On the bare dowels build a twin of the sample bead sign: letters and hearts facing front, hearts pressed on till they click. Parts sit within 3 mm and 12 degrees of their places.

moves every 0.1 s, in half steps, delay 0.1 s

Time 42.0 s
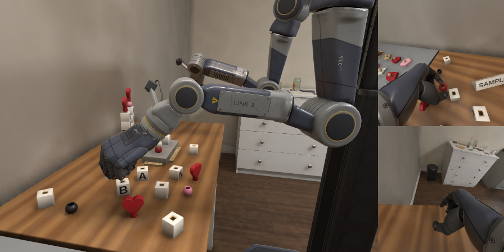C516 R503549527466591522554500584028t515517624i515576626m506543574r490540566l479539560e579526481 L461560369479591535586500551010t515471624i515435625m506456568r490459560l479460554e572528364

L525454592500510500500t501493498i501506498m500500499r500500499
L525454592500510500500t501492498i501507498m500499498r500499498l500500499
L523452592502512501500t501491498i501508498m500500497l500499498
L525452592502512501500m500500497r500499498
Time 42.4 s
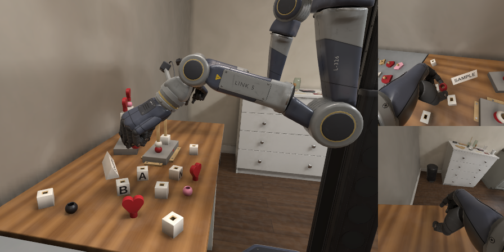C516 R503549527466591522554500584028t515517624i515576626m506543574r490540566l479539560e579526481 L467550390482592536589500545010t515470624i515435625m506456567r490458559l479459554e572528363

L525454592500510500500m500499498r500499498l500499498
L525454592501510498500m500499498r500499498
L524454590501510498500
L521458580500510500500
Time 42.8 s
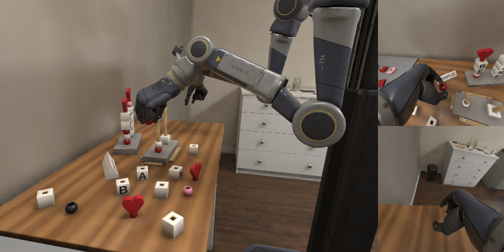C516 R503549527466591522554500584028t515517624i515576626m506543574r490540566l479539560e579526481 L472540410485591537593500538010t515470624i515435625m507455563r490457557l478458551e565528363

L517468559500508500500
L512480535
L506490517t500494498i501507498
L502496505500502500500t500496499i501504499m500500502r500500501l501501501
